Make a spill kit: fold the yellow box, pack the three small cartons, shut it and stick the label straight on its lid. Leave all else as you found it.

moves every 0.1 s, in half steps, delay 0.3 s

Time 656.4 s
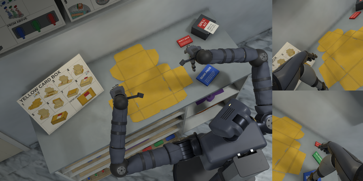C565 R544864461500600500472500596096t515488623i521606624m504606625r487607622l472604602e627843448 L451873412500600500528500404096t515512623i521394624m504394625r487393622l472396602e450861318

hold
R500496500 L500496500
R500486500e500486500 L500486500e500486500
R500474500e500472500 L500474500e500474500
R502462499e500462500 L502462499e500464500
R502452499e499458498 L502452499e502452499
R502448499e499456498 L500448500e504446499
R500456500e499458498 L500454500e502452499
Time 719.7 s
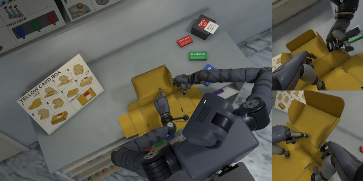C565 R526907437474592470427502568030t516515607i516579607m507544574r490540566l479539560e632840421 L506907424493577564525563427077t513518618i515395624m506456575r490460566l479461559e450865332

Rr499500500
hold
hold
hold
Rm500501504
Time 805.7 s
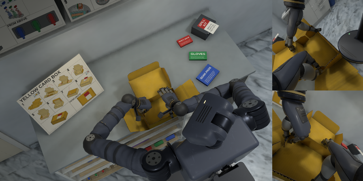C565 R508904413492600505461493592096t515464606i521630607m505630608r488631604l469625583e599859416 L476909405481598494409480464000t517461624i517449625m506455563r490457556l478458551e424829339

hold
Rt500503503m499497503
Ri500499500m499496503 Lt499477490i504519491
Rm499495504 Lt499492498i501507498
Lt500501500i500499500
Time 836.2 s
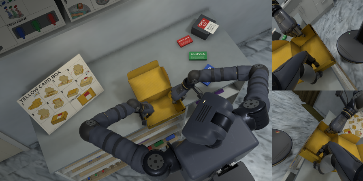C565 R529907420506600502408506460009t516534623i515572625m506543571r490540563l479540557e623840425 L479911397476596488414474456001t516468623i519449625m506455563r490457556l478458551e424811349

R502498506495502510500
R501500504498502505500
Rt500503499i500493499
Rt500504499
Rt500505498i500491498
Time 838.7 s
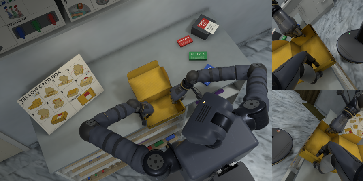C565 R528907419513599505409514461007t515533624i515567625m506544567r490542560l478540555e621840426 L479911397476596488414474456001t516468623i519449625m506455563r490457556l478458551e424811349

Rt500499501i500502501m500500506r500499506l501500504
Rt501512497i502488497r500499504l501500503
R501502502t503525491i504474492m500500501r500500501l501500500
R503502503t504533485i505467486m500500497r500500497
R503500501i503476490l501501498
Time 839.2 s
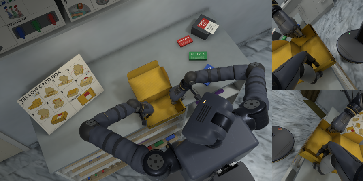C565 R528907419515599506409517461011t515531624i515571625m506544570r490541564l478539557e619840427 L479911397476596488414474456001t516468623i519449625m506455563r490457556l478458551e424811349

R500498500t504530485i503479491m500500497r500500497l501501498
R500498500m500500497r500500497l500501498
Ri504479490m500500497l500500498
R500500500499500503500i504478489m500500497r500501497l500500498
R500500500497500503500m500500497l500501498
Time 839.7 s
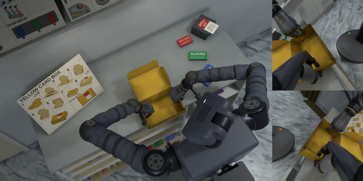C565 R529907420516599506409517461000t516539622i516558623m506544568r490541561l479540555e619839427 L479911397476596488414474456001t517468623i519449625m506455563r490457556l478458551e424811349

R500498500497500503500
R498498501499500503500m500501498r500501498l500501499
hold
hold
R497500503 L496504501
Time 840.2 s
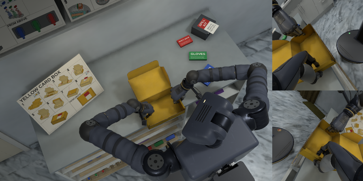C565 R529907420513599505409514461000t517540622i519558623m507544563r490542558l478541552e621839426 L479911397476596488414474456001t517468623i519449625m506455563r490457556l478458551e424811349

R494500511 L493502509
R485500529 L485502527
R479500546 L478502545
R473500559 L473502559
R469500565 L471502565
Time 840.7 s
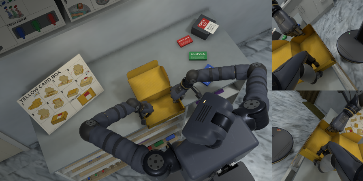C565 R528907422513599505409514461000t517540622i519559623m507545562r490542556l478542551e620839427 L478911399476596488414473457001t517468623i519448625m506455563r490457556l478458551e424811349

R470500563 L471502565
R473500558 L475502557
R480500542 L480502544
R487500527e481494507 L487502528
Re491492505 L494502513
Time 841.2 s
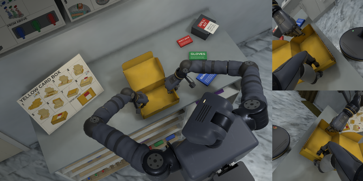C565 R521907438513599505409514461000t517540622i519558623m507545562r490542556l478542551e611839429 L471911415476596488414473457001t517468623i519449625m506455563r490457556l478458551e427814354

R499500503
hold
hold
R499500498497500508500t504521490i501483493r499501499l500500499 L499498496506500489500t503479492i500514494
R499500496495498515500t503516494i499489496 L495494493512500476500t502483494i500511495
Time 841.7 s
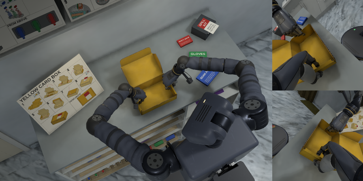C565 R519907443513599505409514461000t517540622i519559623m507545562r490542556l478542551e607838431 L468911420476596488414473457001t517468623i519448625m506455563r490457556l478458551e430816357

R499502496492498518500t503512495i499493497 L495494493513500472500t502486496i501509497
R499504498490500519500t502509497i499495499 L496496495515500471500t502487496i501507497
R503508501492500518500t503507497i500497499 L497498499515498473500t502488497i501506498
R504512500494500517500t503506498i500498499 L496500500512498474500i501504499
R504516500493500515500t503504499i500499500 L496506500510500477500t501488496i500502499
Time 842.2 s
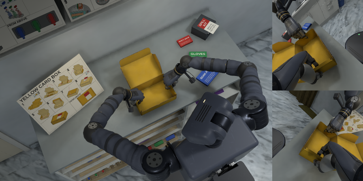C565 R518907442502600500408502460000t517540622i516559623m507545562r490543556l478542551e610840429 L468910419492600496411491455002t516469624i517450625m506455562r490457556l478458551e426820349

R503520501494500513500t502503499 L497510497508500482500
R503522501t501505499i500497500 L497514499505500490500t500488497i500502499
R503524501498500501500 L497518499
R503526501t500506499i500498500 L497520499
R503528501t500505499i500499500 L497522499t500488497
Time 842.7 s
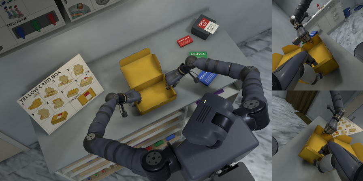C565 R518908442487599495409486460000t518539622i516561624m507545562r490543556l478542550e613845425 L468909419512599507412513455005t516472624i517450624m506454562r490457556l478458551e424829340

Rt498505499i501498499
L497522499
Ri500498499
Lt499489498i501505498
hold
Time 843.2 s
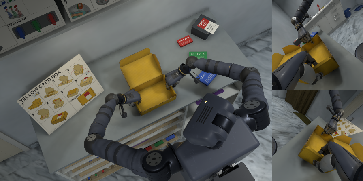C565 R518909442486599495410485460000t518538624i516560624m507546561r490543556l478542550e613846425 L468909419512599507412514455005t516472624i517449625m506454561r490457556l478458551e424830340

hold
R503526501t499503499i500499500m500500501 L498510501t500480494i502513494m500502503r500500501
R500526500t501500500i501500500 L499500503t502468488i504523487r500500502l501501501
Rt500499500i500502500m500500501 L501498502t504462483i506528482r500500501l501500500
Rt500498500i500503500 Li506526484m500501501
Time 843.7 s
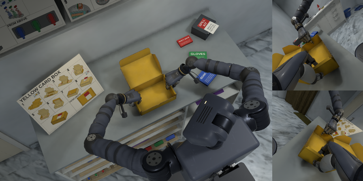C565 R518909442486599495410485460000t517537624i516559624m507546561r490543556l478542550e613846425 L468909419512599507412514455005t516472625i517450624m506454561r490457556l478458551e425830340

Ri500501500 Lt504462482i506527483r500500499
Rt500499499i500499500m500500502 Lm500501500
Rt500498499r500499501l500500501
Rt500498500m500499503
Rt500499500r500500501
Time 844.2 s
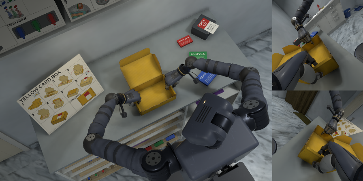C565 R517909442486599495410485460005t517533624i516561624m507546559r490543556l478542550e613846425 L468909419512599507412514455002t516470624i517452623m506454563r490457557l479458551e424829340

Rm500500505
hold
Rm500499505
Rm500499505
Rm499499506
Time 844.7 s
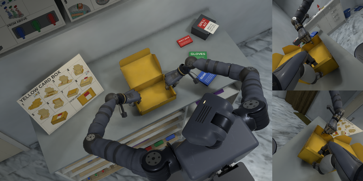C565 R517909442485599495410485460006t517532624i516560624m507546559r490543557l478542551e613846425 L468909419512599507412514455002t516470624i517452624m506454563r490458556l479458551e424829340

hold
hold
Rm500501506
Rm500501506 Lt505463483i506526484r499499499
Rm500501506 L500504504t504468487i505522488
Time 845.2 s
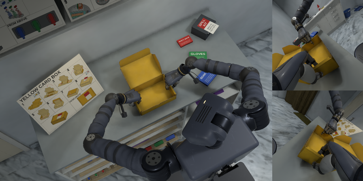C565 R517909442485599495410484460005t517532624i516560624m506545561r490543557l478542551e613846425 L468909419512599507412514455002t516470624i517452623m506454562r490458556l479458551e424829340

Rm500501506 L500508504t504471489i504518491
L499514503t503474490i503516492
L499518503t503476491i503514493
L499522503t502477492i502513494
L499526503t502477493i502512495
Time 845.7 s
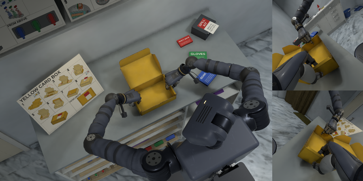C565 R517909442485599495410484460006t517532624i516560624m506545562r490543557l478542551e613846425 L468909419512599507412514455002t516471625i517452624m506454562r490457556l478458551e424829340

L499528503t501479494i502513494
Rm500500504 Lt500479494
L498528501i498512494
Lt500479494
hold
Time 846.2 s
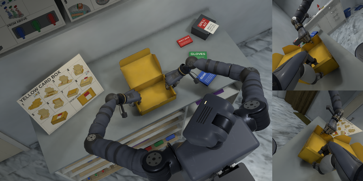C565 R517909442485599495410484460006t517532624i516560624m506546563r490543557l478542551e613846425 L468910419512599508412514455003t517472625i519453624m506454561r490457556l478458551e425830340

Rm500499503
Lt500481495m500501502
Lt500491498i499505497m500500501
Rm500499503 Lt500501500i500499500
Lt500501500i500498500m500500501
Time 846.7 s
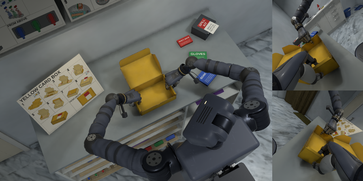C565 R517909442485599495410484460006t517532624i516560624m507546563r490543557l478542551e613846425 L468910419512599508412514455004t517472625i521453624m506454561r490457556l478458551e425830340

Lt500502500i500496501
Lt501502499i501496500
Rm500499503 Lt500502499i500487501m500501505r500501502l500501501
Lt499501499i498487501m500502511r500502506l500500503
Rm500499502 Lt499499500i497489502m500501512r500501504l500501503
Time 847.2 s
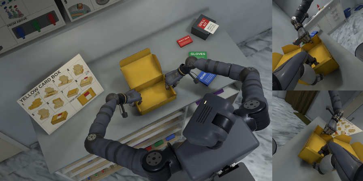C565 R517909442485599495410484460006t517532624i516560624m507546562r490543557l478542551e613846425 L469910419512599508412514456010t516477625i521450624m506454559r490457556l478458551e425830340

Lt499497500i496495501m499500518r501503504l501502506
Lt499495500i496498500m499500519r501502504
Lt499494500m499498516l500500503
Lt500496500m500498516r500500502l500500502
Lm500497516r499500502
